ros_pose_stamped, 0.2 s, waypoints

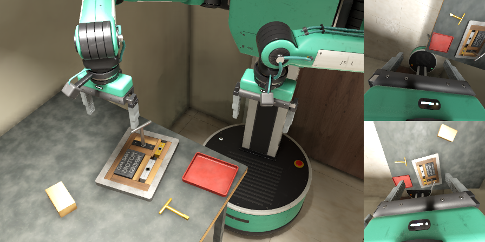R 725 -251 305, 0 0 -100, 0 -100 0, 110. L 588 72 297, 0 0 -100, 0 -100 0, 110. Camera 1234 162 929, -64 -29 -71, -41 91 -1
right_pose: {position: {x: 0.7247, y: -0.2506, z: 0.3049}, orientation: {x: -1.000, y: 0.000, z: 0.001, w: 0.000}}
right_gripper: {position: 0.1100}
left_pose: {position: {x: 0.5881, y: 0.0720, z: 0.2970}, orientation: {x: -1.000, y: -0.001, z: 0.000, w: 0.000}}
left_gripper: {position: 0.1100}

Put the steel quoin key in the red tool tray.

right_pose: {position: {x: 0.7179, y: -0.2483, z: 0.2966}, orientation: {x: -0.998, y: 0.057, z: -0.018, w: 0.000}}
right_gripper: {position: 0.1060}
left_pose: {position: {x: 0.5878, y: 0.0922, z: 0.2971}, orientation: {x: -1.000, y: -0.001, z: 0.001, w: 0.000}}
